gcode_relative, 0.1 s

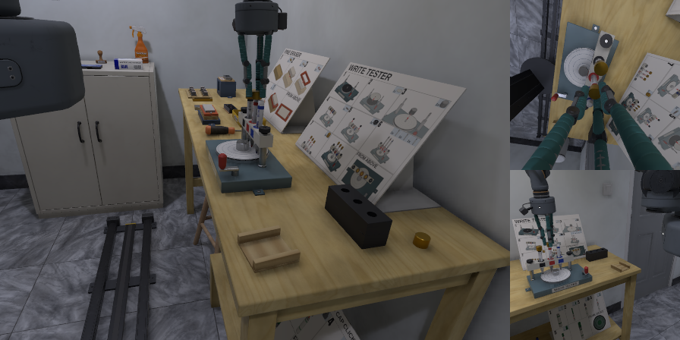R 635 30 197, 0 -8 -100, 93 36 -2, 25. Base. Camera -30 -422 348, 76 50 -42, 58 -82 6

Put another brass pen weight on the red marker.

G91 G1 X0.0 Y0.8 Z-1.2 A1.0 B0.0 C0.0 S19.1
